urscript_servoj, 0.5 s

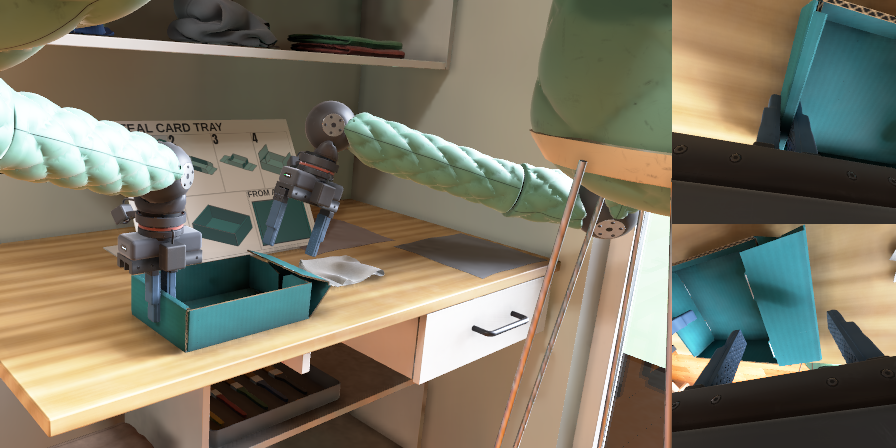R joints 22 31 -38 110 50 -89 52, 659 -108 904, 4 33 -94, -11 -93 -34, 89. L joints 59 39 -92 100 61 -74 59, 687 134 834, 0 0 -100, -12 -99 0, 9. Torso joints 885. Base. Camera -83 670 1221, 62 -74 -25, -75 -65 7
servoj([0.3753, 0.5381, -0.6619, 1.9122, 0.8786, -1.5597, 0.9140]) # right
rq_move(49) # right
servoj([1.0261, 0.6759, -1.5986, 1.7390, 1.0682, -1.2909, 1.0239]) # left
rq_move(234) # left
set_torso([0.885])
set_base([0.000, 0.000, 0.0000])

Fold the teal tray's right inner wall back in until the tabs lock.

servoj([0.3089, 0.5320, -0.6156, 1.8677, 0.9443, -1.4169, 0.8210]) # right
rq_move(67) # right
servoj([1.0261, 0.6746, -1.5993, 1.7369, 1.0686, -1.2919, 1.0226]) # left
rq_move(255) # left
set_base([0.000, 0.000, -0.0002])
